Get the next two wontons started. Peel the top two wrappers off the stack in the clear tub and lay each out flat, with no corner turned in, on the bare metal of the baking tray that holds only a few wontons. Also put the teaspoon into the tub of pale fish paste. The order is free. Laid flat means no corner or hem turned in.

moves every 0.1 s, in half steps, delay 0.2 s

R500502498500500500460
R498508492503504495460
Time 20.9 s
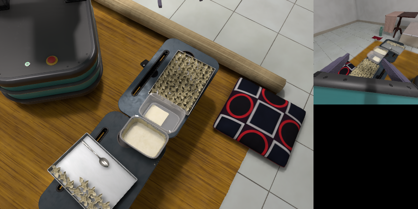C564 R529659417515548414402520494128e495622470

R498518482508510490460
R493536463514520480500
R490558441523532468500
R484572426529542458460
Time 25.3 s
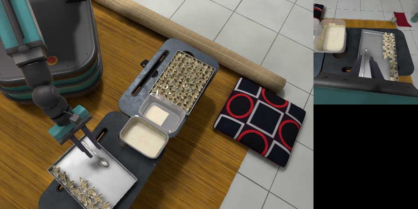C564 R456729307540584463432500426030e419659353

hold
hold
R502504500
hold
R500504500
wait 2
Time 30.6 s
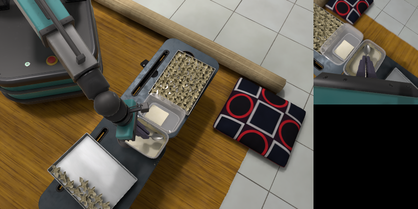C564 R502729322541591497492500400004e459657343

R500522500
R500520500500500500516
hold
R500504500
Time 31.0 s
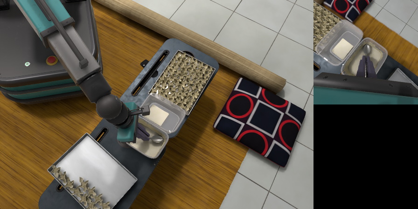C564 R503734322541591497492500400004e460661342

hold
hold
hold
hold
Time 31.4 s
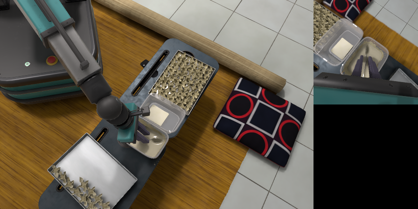C564 R503735322541591497492500400020e460662342

hold
hold
R500490500
R498474500500500498538
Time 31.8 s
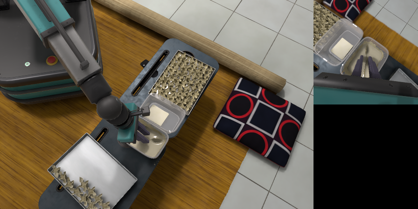C564 R503735322541591497492500400020e460662342

R502452508500504492500
R509438518499508486500
R520452538499518486500
R531478558497528488500
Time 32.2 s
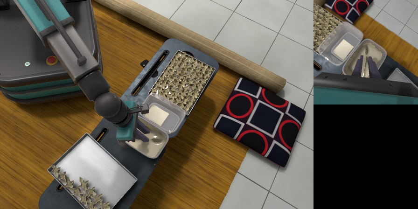C564 R503729323543590496491500400020e458657344

R536496570498534490500
R536500570498534492500
R533504566499532494500
R529504561499530494500
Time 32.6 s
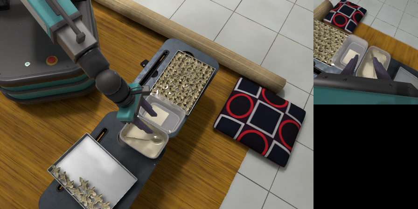C564 R508722334549586486474499404058e458653360

R522502546501522496500
R515502527501514498500
R507504513
R503504503500502498500
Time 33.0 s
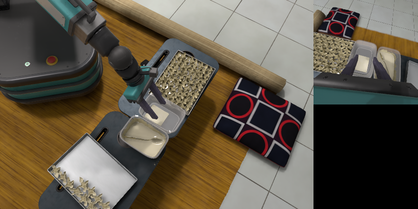C564 R515722346548584475454500411058e463653378

hold
hold
R498512500500500502480
R498526500
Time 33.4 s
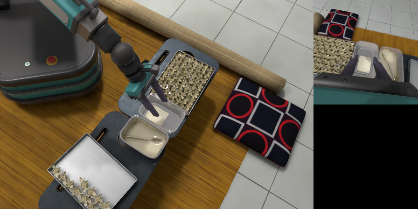C564 R516722348548584473451500413058e464654380

R500548500
R500562498
R500562500
R500552500
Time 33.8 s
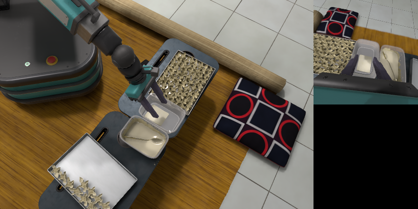C564 R515727348547584473451500413051e464658380

R500538500
R500524498
R500516500
R500514500
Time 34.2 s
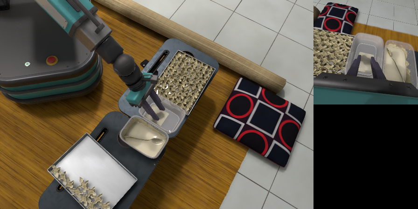C564 R515738348547584473451500413038e465667379

R500510500
hold
hold
R500504498500500500495
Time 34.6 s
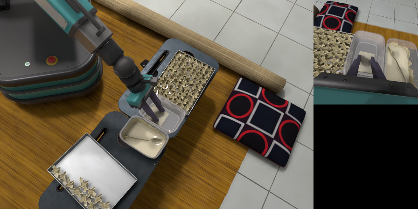C564 R515741348547584473451500413038e465669379

hold
R500504500
hold
R500504500500500500497
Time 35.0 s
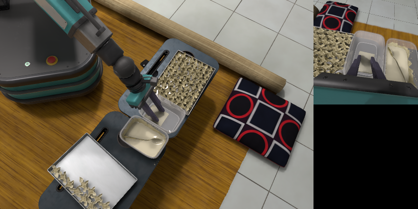C564 R515741348547584473451500413038e465669379

hold
hold
hold
R500502500
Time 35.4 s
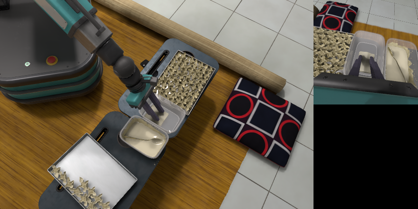C564 R515741348547584473451500413030e465669379

R500500500
R500500500502500500503
hold
R501502498500500500500
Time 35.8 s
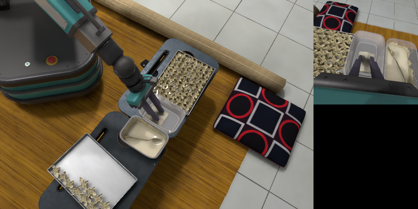C564 R515740348547584473451500413030e465669379

hold
R500502500500500500503
hold
hold
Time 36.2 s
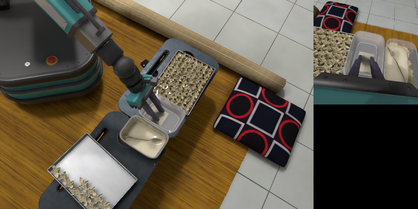C564 R515740348547584473451500413033e465669379

R500504500
hold
hold
R500502500500500500494
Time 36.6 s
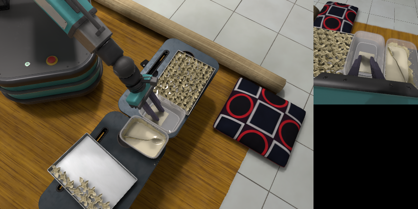C564 R515740348547584474451500413033e465669379

hold
hold
hold
hold
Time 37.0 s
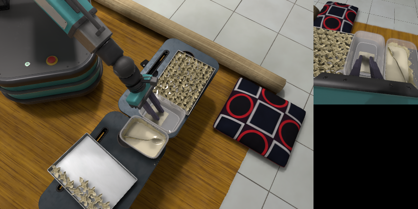C564 R515740348547584473451500413027e465669379

hold
hold
hold
hold
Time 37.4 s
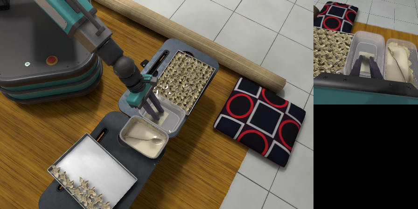C564 R515740348547584473451500413027e465669379

hold
hold
hold
hold
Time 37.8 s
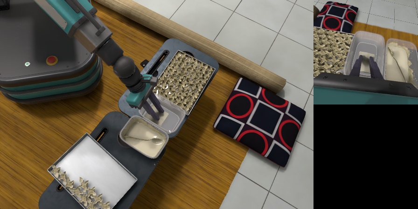C564 R515740348547584473451500413027e465669379

hold
hold
hold
hold
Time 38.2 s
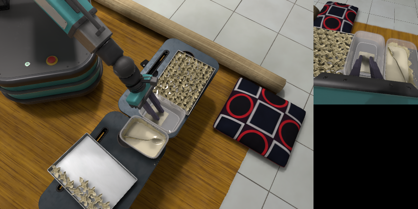C564 R515740348547584473451500413027e465669379

hold
hold
hold
hold
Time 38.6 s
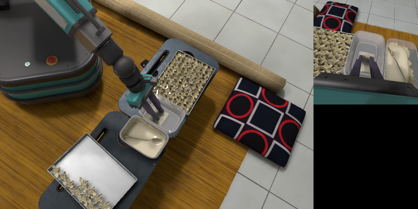C564 R515740348547584473451500413027e465669379

hold
hold
hold
hold
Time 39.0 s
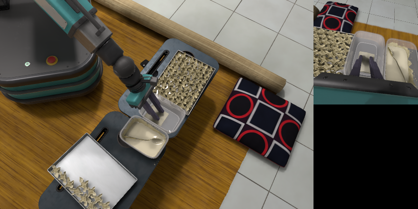C564 R515740348547584473451500413027e465669379

hold
hold
hold
hold
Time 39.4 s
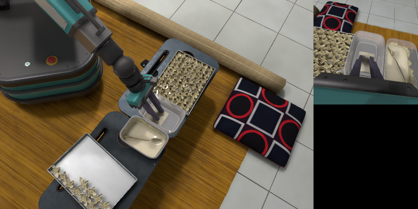C564 R515740348547584473451500413027e465669379

hold
hold
hold
hold
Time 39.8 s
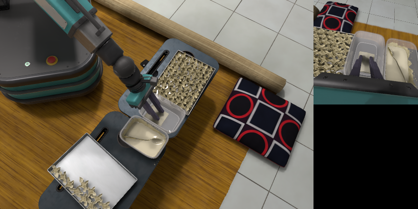C564 R515740348547584473451500413027e465669379

hold
hold
hold
hold
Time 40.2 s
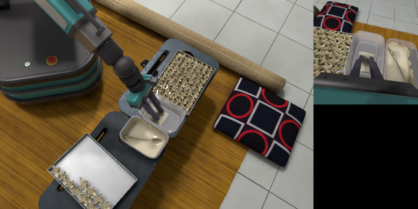C564 R515740348547584473451500413027e465669379

hold
hold
hold
hold
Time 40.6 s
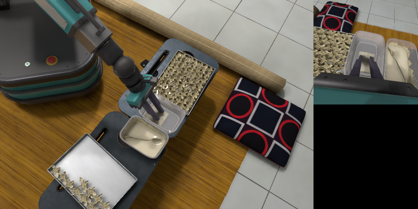C564 R515740348547584473451500413027e465669379

hold
hold
hold
hold
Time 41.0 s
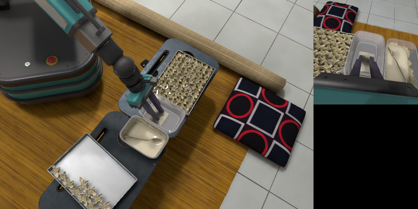C564 R515740348547584473451500413027e465669379

hold
hold
hold
hold
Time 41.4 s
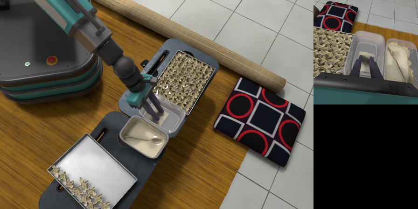C564 R515740348547584473451500413027e465669379

hold
hold
hold
R500502498500500500493
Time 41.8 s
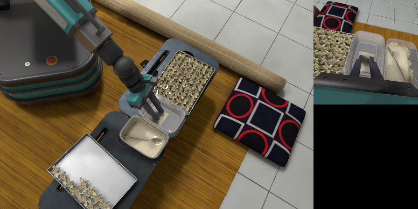C564 R515740348547584473451500413027e465669379

hold
hold
hold
hold
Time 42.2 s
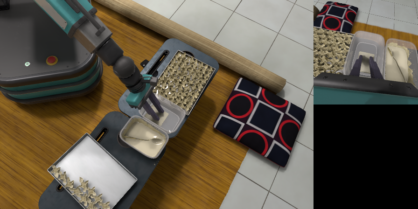C564 R515740348547584473451500413027e465669379

hold
hold
hold
R500504500500500500517
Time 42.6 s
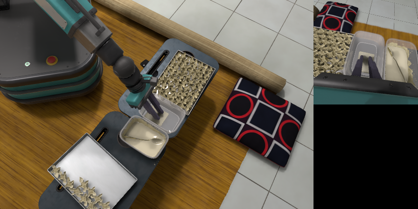C564 R515740348547584473451500413020e465669379

hold
hold
R500502500
hold
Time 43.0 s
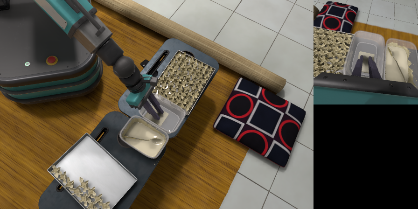C564 R515740348547584473451500413020e465669379

hold
hold
R500504500
R500506500
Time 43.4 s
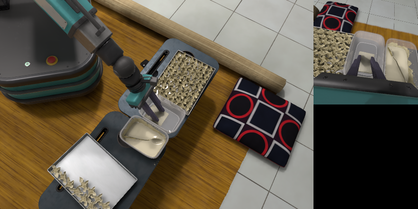C564 R515740348547584473451500413037e465669379

hold
hold
R500504500500500500492
hold
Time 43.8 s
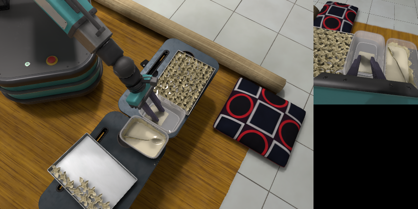C564 R515741348547584473451500413037e465669379

hold
hold
hold
hold
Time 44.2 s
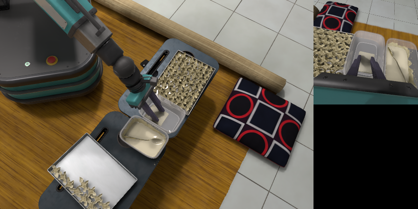C564 R515741348548584473451500413037e465669379

hold
hold
hold
hold
